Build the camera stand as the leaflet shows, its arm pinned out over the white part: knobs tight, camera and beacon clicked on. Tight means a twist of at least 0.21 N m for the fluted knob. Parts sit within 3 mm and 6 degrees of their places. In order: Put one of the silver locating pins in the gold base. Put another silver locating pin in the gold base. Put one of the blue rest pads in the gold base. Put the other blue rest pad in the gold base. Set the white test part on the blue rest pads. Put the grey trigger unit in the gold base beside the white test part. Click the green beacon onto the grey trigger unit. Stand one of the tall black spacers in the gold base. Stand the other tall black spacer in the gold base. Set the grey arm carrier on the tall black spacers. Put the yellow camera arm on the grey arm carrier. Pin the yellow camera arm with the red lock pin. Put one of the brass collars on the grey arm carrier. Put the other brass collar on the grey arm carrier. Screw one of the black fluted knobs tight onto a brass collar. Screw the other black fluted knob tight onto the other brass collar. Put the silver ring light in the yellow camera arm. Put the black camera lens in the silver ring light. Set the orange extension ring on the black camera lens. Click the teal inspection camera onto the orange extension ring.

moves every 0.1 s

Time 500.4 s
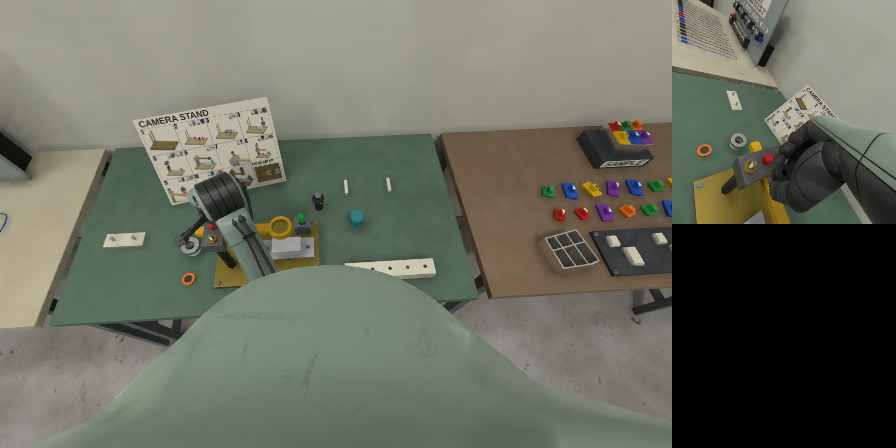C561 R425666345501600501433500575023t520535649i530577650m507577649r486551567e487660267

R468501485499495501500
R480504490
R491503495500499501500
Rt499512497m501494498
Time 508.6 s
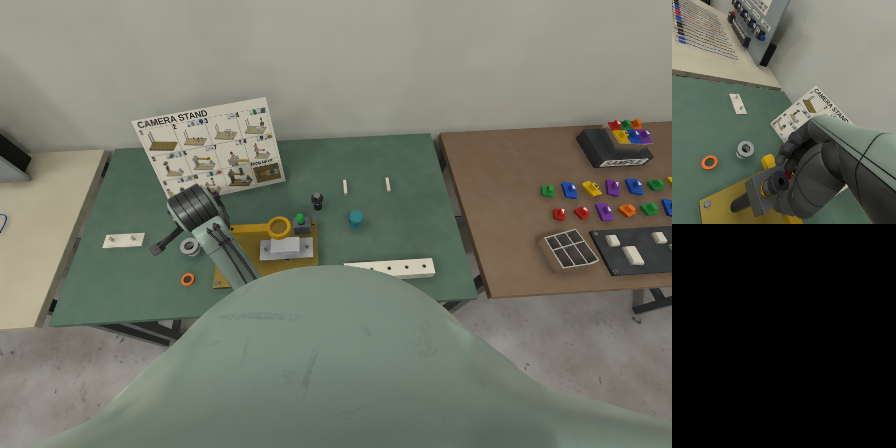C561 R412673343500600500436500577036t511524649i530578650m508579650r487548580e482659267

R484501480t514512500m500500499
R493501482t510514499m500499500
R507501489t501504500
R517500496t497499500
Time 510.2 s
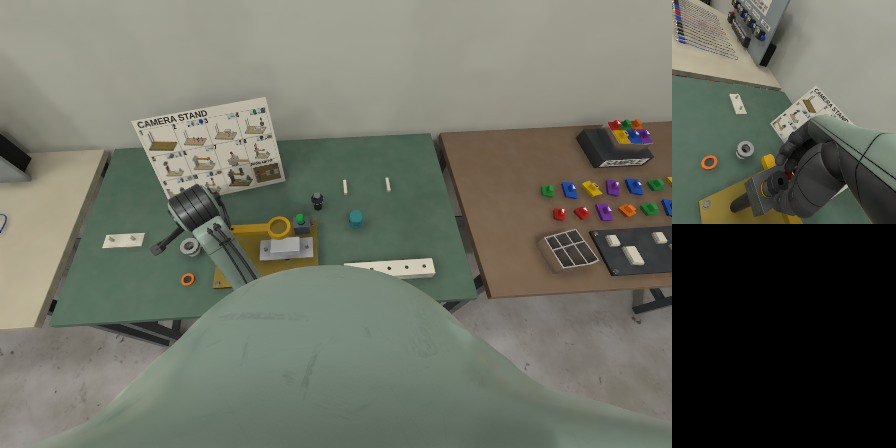C561 R413673343500600500436500577036t510524649i530578650m508580650r487548580e482659267

R484501478t515512499m500499500
R492502482t511513498
R506501490t501503499
R517499496t497499500
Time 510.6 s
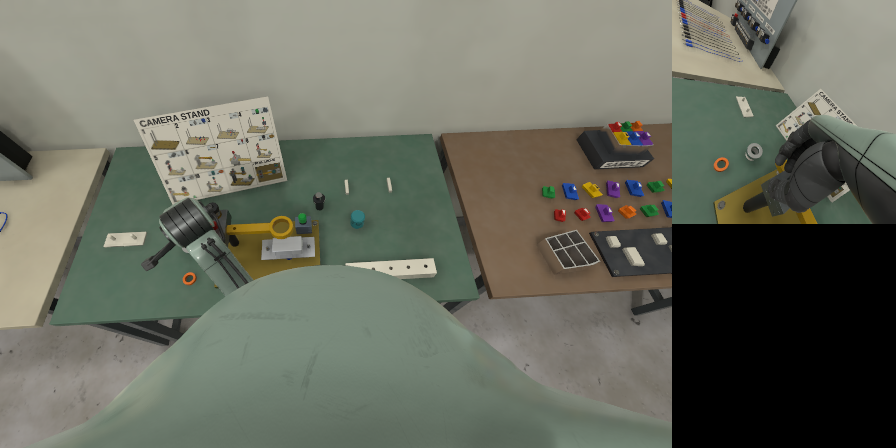C561 R413674337500600500436500577023t523536648i530578650m508578650r487548580e486660263

R523500503
R524500510t498498501
R524502516m498489497
R522503519m498484495
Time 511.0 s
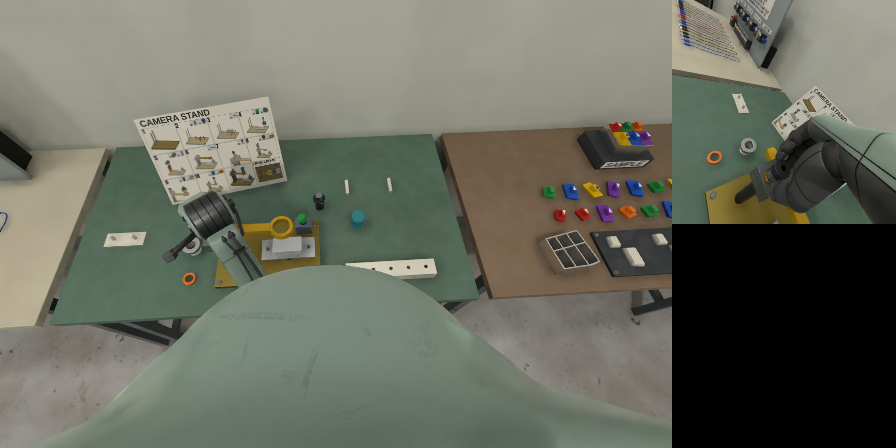C561 R421673342499600500435499576031t520534649i532586651m508581651r487548580e489661262

R517502519i499492499m499487496
R509502516i498489498m500497499
R501500509i499491499m500502501
R497500503i500499500m500504502
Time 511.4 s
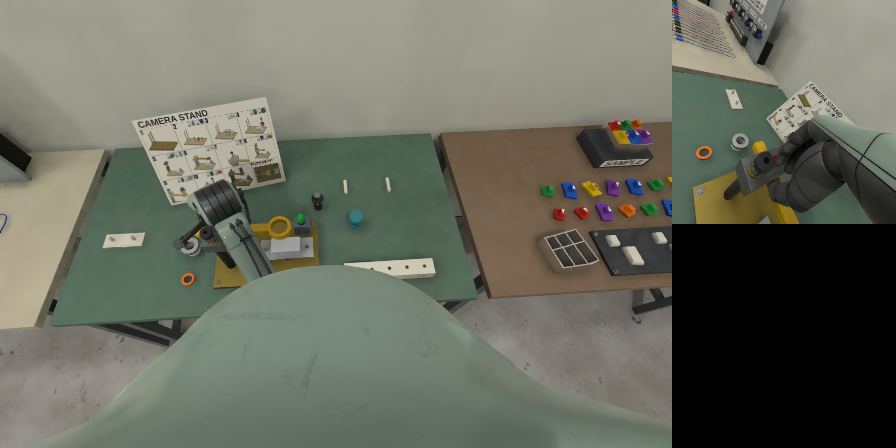C561 R423674348499600500436500577023t520534649i530575650m508576649r487548580e487660266

Ri500502501m500503501
hold
R500500500
R494500502m500502501
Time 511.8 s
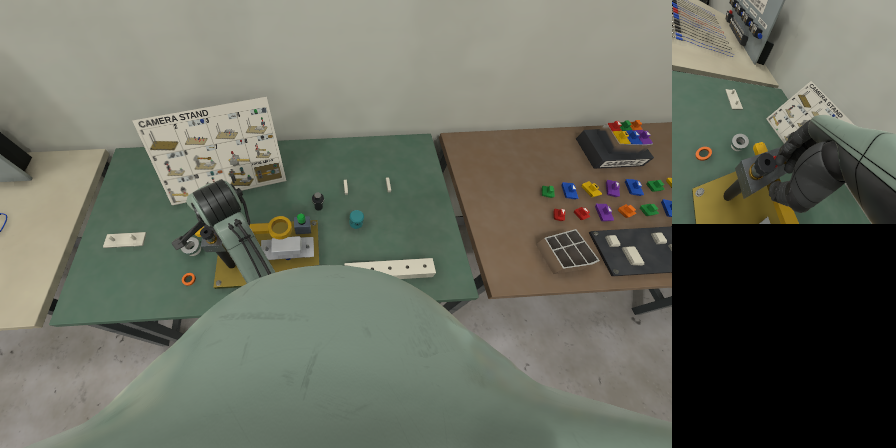C561 R422674348500600500436500577024t520534649i530578650m508577649r487548580e486660266

R485500502
R478501497m501504501
R475502491m501508502
R477502485m501507502
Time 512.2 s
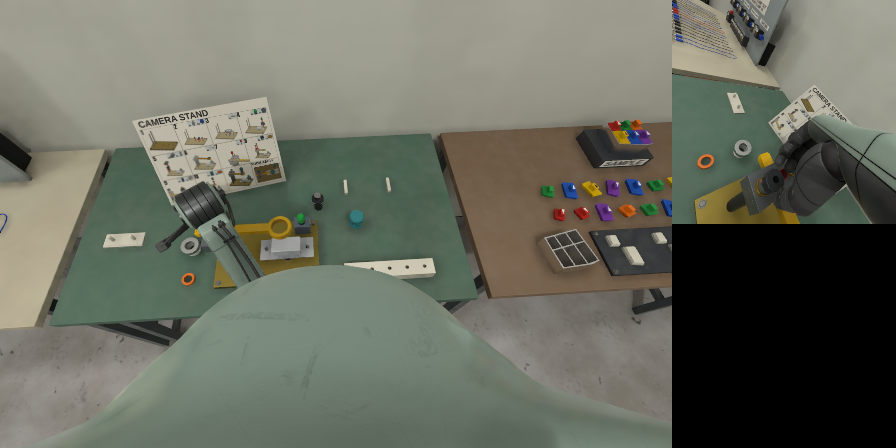C561 R415673346500600500436500577033t508526649i530578650m509579650r487548580e483659267

R480502480t511507500m500501500
R485501479t515513499m500498499
R493501482t511514498
R506501488t502504500
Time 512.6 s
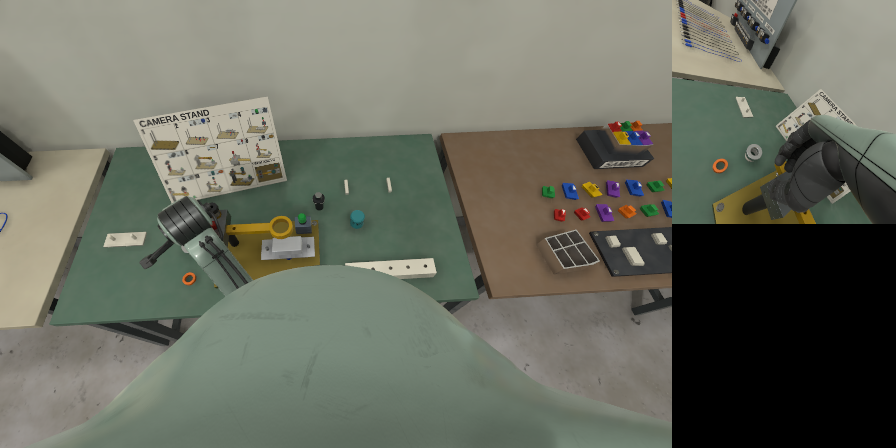C561 R412674338500600500436500577022t523537648i530578650m509579650r487548580e485660264

R516500496t498499500
R522500503t496497500
R524500510t497498500
R524502516m497489498
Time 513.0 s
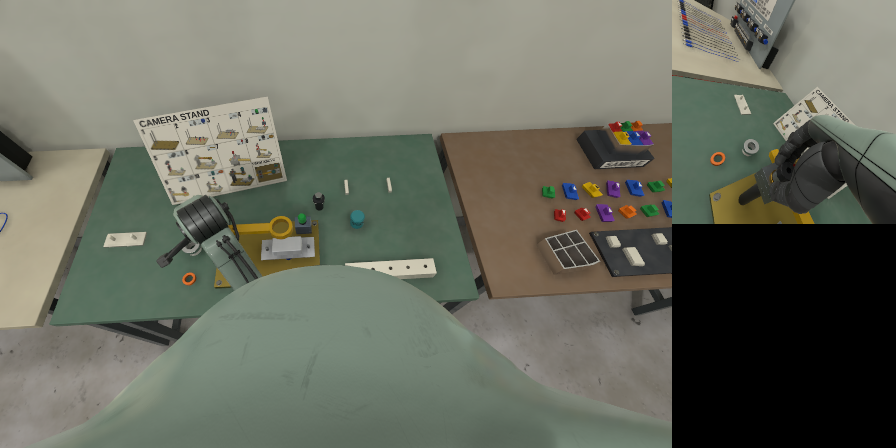C561 R419673340499600500435499576032t520534648i532582651m510590652r487548580e488661262

R522502519m497484496
R517502519i498492498m498486496
R508502517i498489497m500497499
R494500511i499491498m501503501
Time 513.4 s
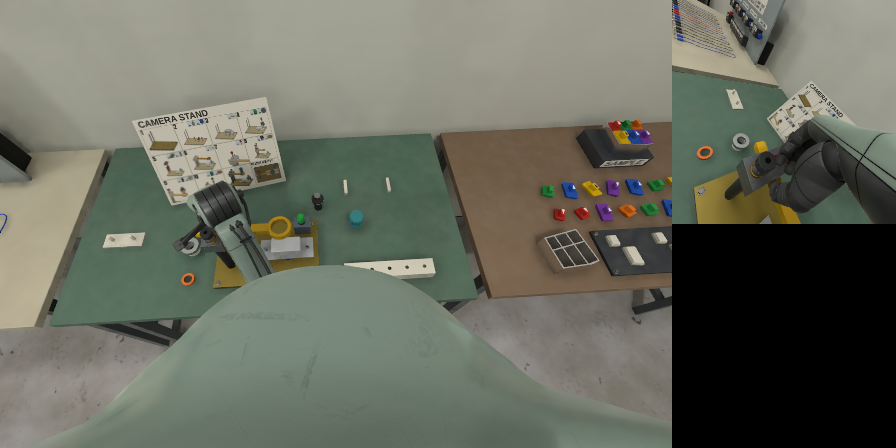C561 R422674348499600500436500577022t519534649i530577649m507574649r487548580e486660265

R483500504i500499500
R478500497i501502501
R476501491m501509503
R478502485t504502500m500507502
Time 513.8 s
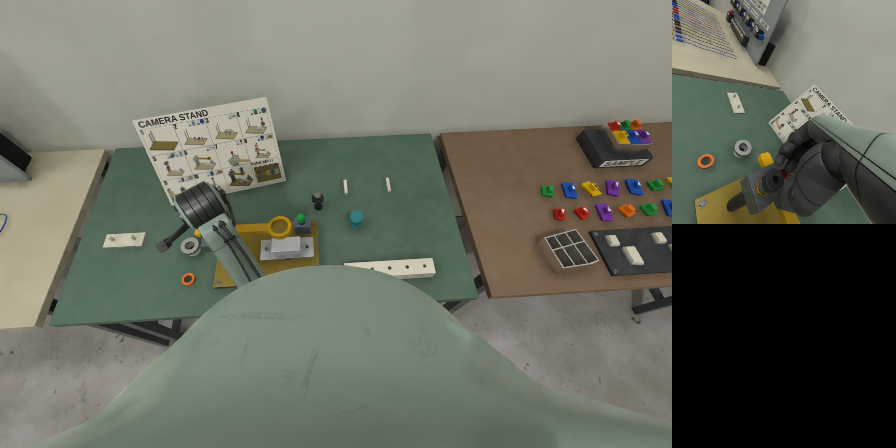C561 R415674346500600500436500577032t508527648i531578650m508578650r487548580e483659267

R479502480t512506500m500502501
R484501479t515512500m500499500
R492501482t511514499
R506501489t501503500
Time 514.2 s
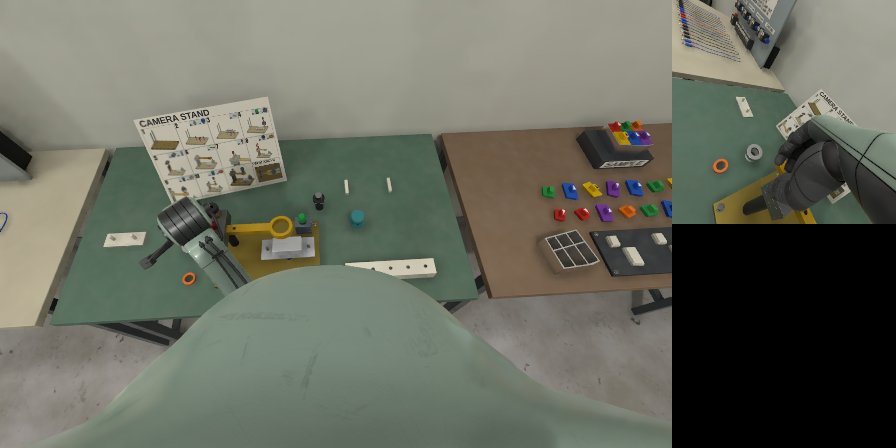C561 R412674338500600500436500577022t524537649i531578650m508579650r487548580e485660264

R517500496t497499500
R523500503t496497500
R524500510
R524501516m498489497
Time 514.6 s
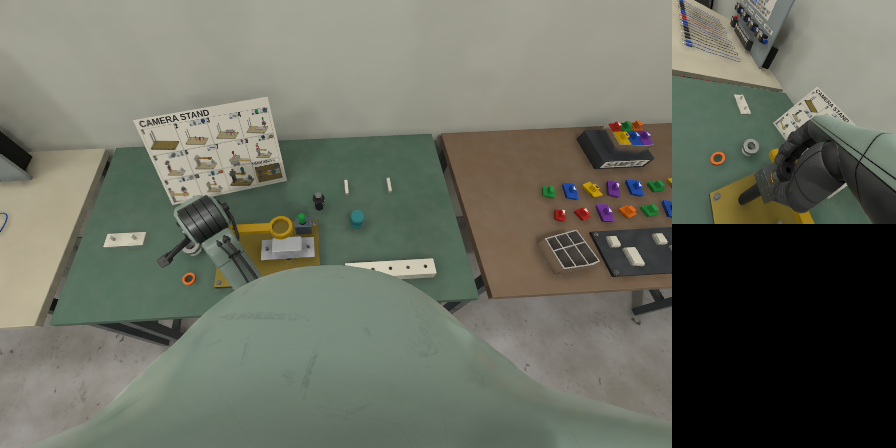C561 R419674340499600500435499576032t520534649i532582651m509590653r487548580e488661262

R522502519m498484496
R516502519i497492498m499487495
R507501516i497489498m500497499
R495499510i498491498m500502501
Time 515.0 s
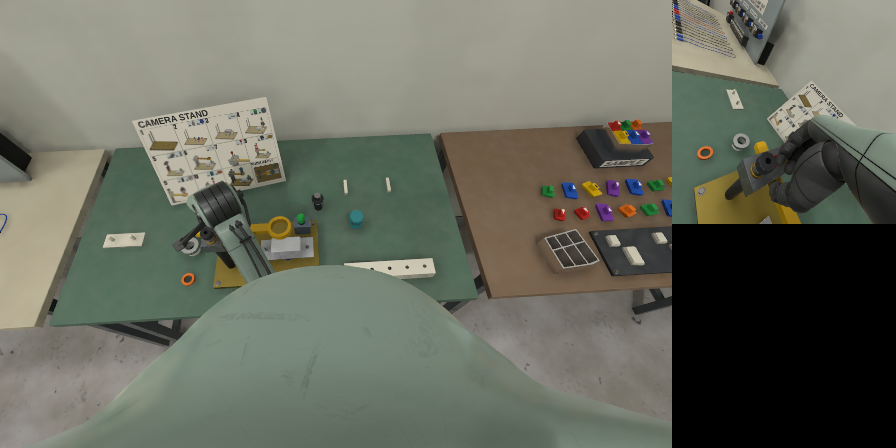C561 R422674348499600500436500577023t520534649i530577650m508575648r487548580e486660265

R485500503i500499500m500504502
R480501496i500502500
R481501492m501508502
R490501490m501506502
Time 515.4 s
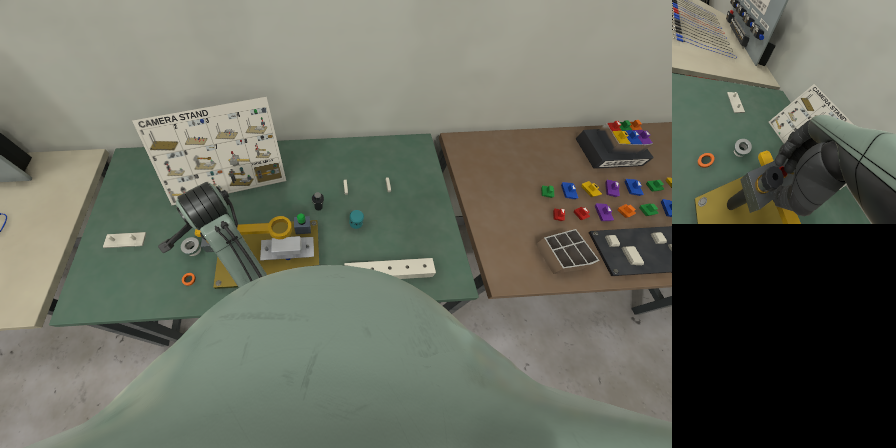C561 R416674346500600500436500577028t511531648i530578649m508578650r487548580e484659267

R497501488t509504500m500502500
R499501489t511505500m500499500
R499500494t509506500
R500500498t507506500
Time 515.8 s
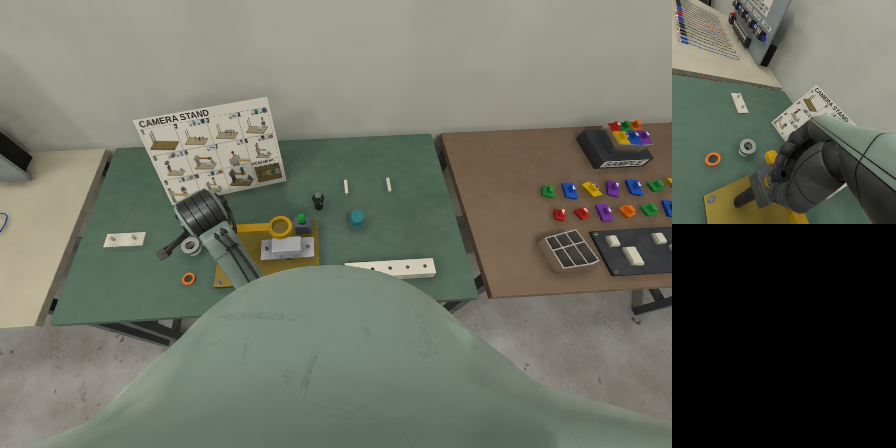C561 R417674343500600500436500577026t521533649i530578649m508579650r487548580e486660265

Rt504505499
Rt502504499
Rt500504499
Rt498503499i500501500m500497499
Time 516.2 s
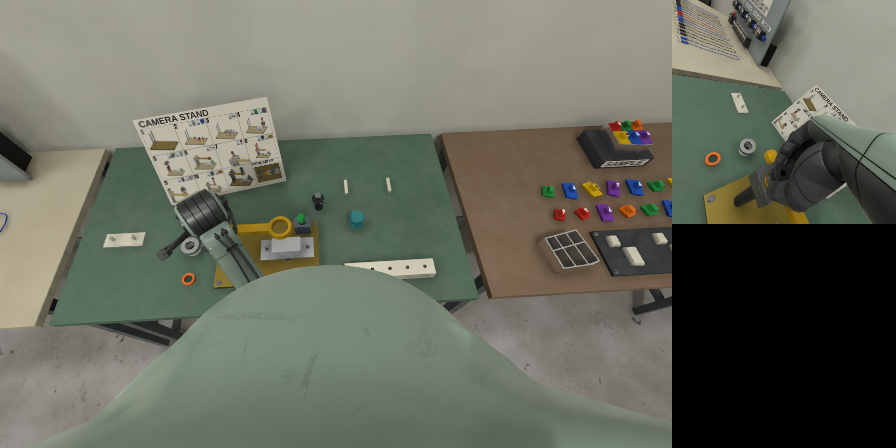C561 R417674343500600500436500577026t523534649i530578650m508579650r487548580e486660264

Rt497501499m500499499
Rt498510497i500497499m500495498r500500499
Rt500519495i499492498m499491497r500500496
Rt500516496i499494499m499493498
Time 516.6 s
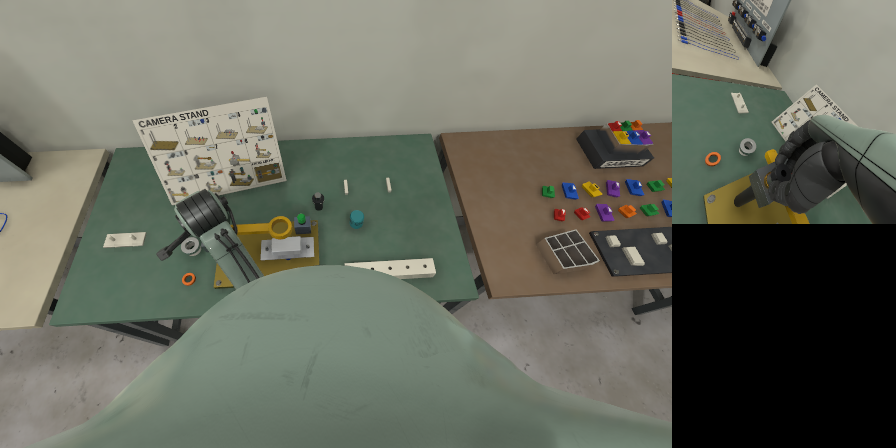C561 R417674343500600500436500577023t522535648i530577649m508577650r487549577e486660264

Rt500517496i499494499m500493498r500500496
Rt501519495i499493498m500492497r500500497
Rt501522493i499492497m500490496r500500497
R500500501500502500500t502524492i499491497m499489495r500501497
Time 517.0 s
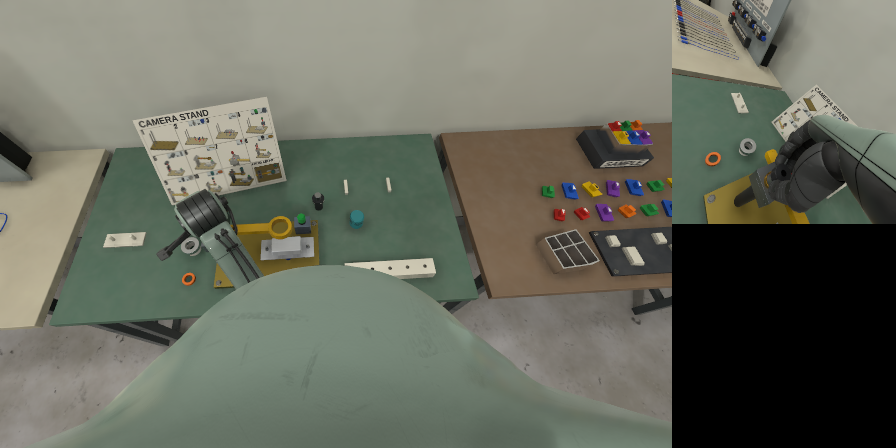C561 R417674343500600500436500577022t522535649i530577649m508577650r487549573e486660264

R500500501500510500500t502525491i499490497r500501497
R500499501500520500500t502525492r500501497
R499499501500528499500m500489496r500501497
R500499501500532499500
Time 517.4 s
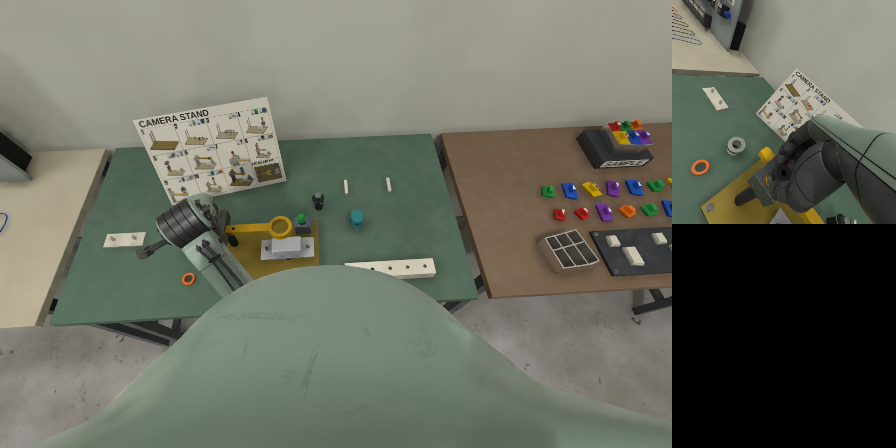C561 R417674343500600499464501593022t520536648i531576649m508577650r487550569e484660263

R500499501501530500500t504525492r500501498
R500499501501525500500
R501499501500515500500t507525492r500501499
hold
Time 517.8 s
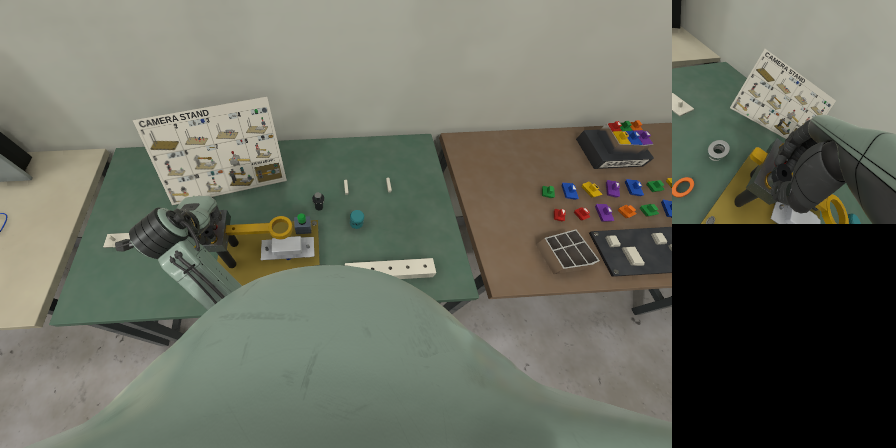C561 R417674343500600500493500600022t518536648i531576649m508578650r486551568e480659264

Rt509525492m499487495
hold
Rt510525492
hold
Rt507519494i498493498m500491496
Rt502507499i499498500m500497499
R501498501t499500500i500501500m500501500
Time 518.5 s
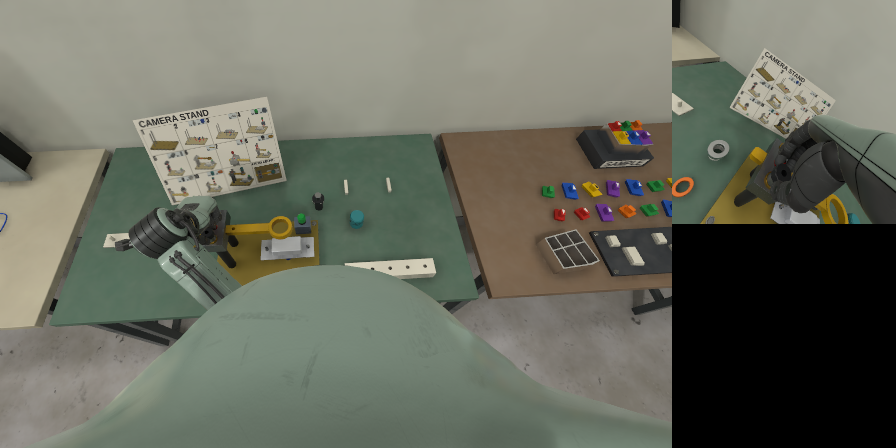C561 R417674342500600500493500600023t519535649i531576649m508578650r486552567e480659264

Rt500499500
Ri500501500m500501500
Rt501500500i500501500m500501500
Rt500499500i500503500m500503500
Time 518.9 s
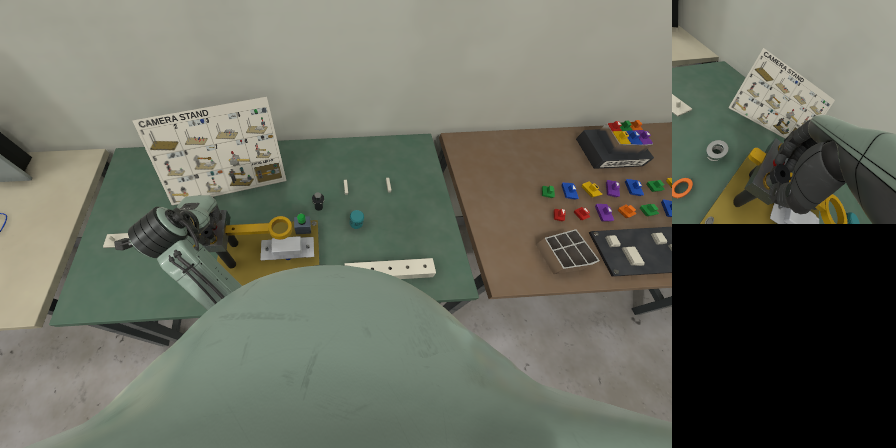C561 R417674343500600500493500600028t519532649i531578649m508579650r486552567e480659264

Rt500494499i500508500m500506500r500499503
R500500500500498500500t501500499i500501500m500499500r500498505
R500500500500490500500t501502500i500498500r500499506
R500501500500480500500i500495500r500499506
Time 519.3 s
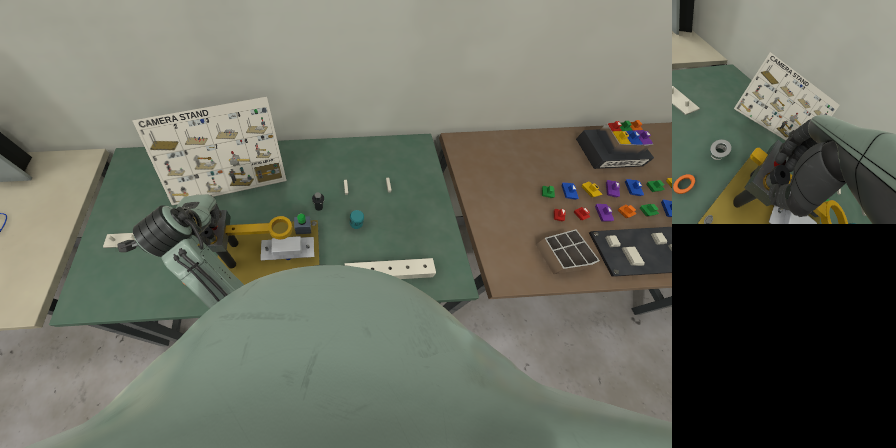C561 R417674343500600500482500598029t519531648i531580649m508580650r487550573e481659264

R501501500500473500500r500499506
R501501500500469500500
R500500500500470500500t500501500
R500500500500476501500t500502500
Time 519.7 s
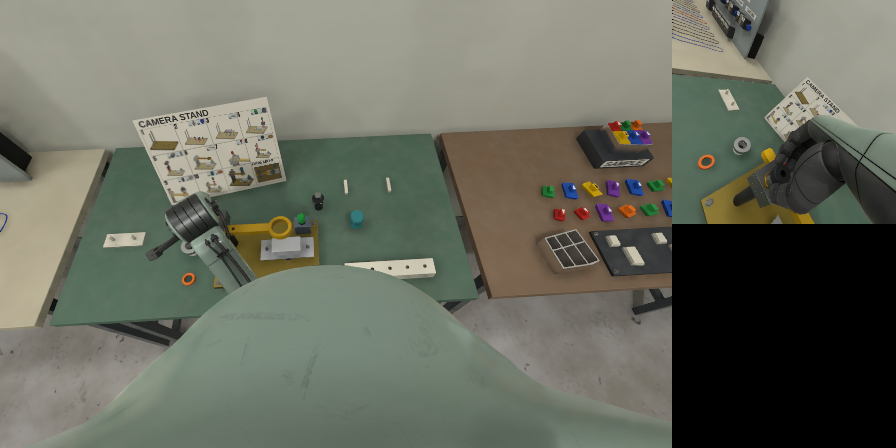C561 R417674343501600500442500582028t520532649i531579649m508579650r487549578e485660264

R500500501500486501500
hold
R500500500
Rt499502499
Rm500498500r500500502
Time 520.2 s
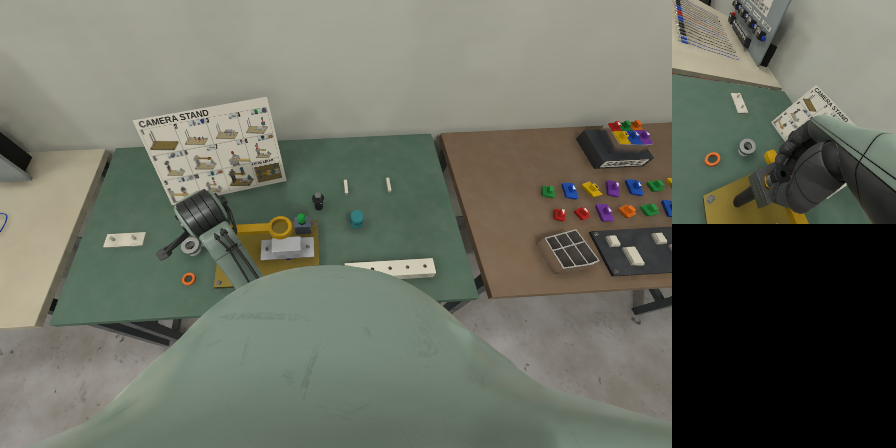C561 R417674343500600500436500577027t519532649i531578649m508579650r487549579e486660264

Rt500501500i500497501m500495500
Rm500495500
Rt500501500i500496500m500500499
Rt500502499i500498499m500498499
Rt501512497i499495498m500494498r500500498
Rt501519495i498491497m500490497r500500496
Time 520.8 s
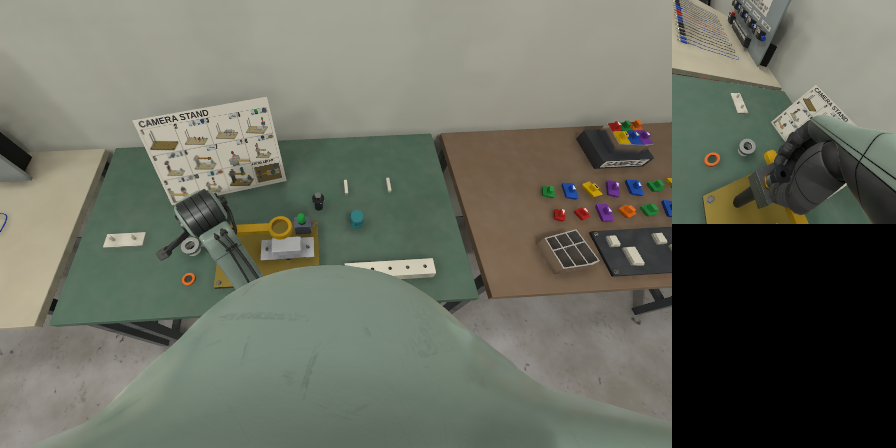C561 R417674343500600500436500577023t520533648i531575650m508576650r487549579e486660264

Rt501520495
R500500500500502500500t501519495r500500496
R500500500500510500500r500500497
R500500500500520500500r500500497
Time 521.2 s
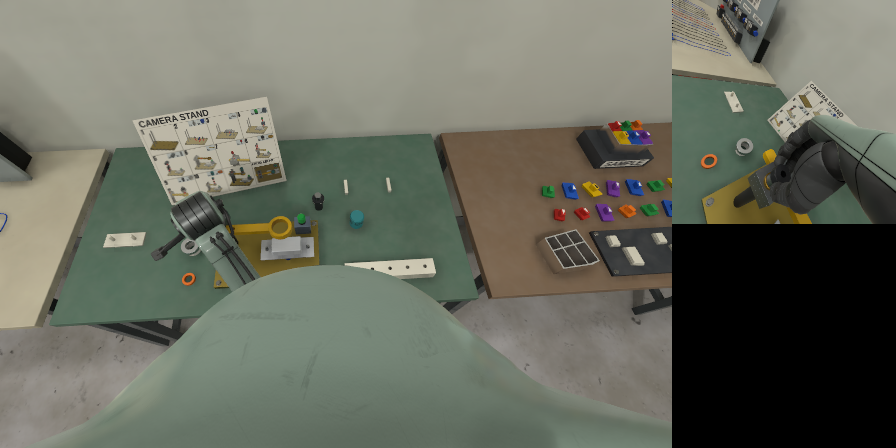C561 R417674343500600500445500583023t518534648i531575650m509576650r487549574e486660264

R500500500500527500500t503518495r500501497
R501500500500531500500t505521494i498491497m499488495r500501497
R501500501500530499500t509523493i498490497m499486494r500501497
R502500501500525499500t510525493i498489497m498484494r500501497
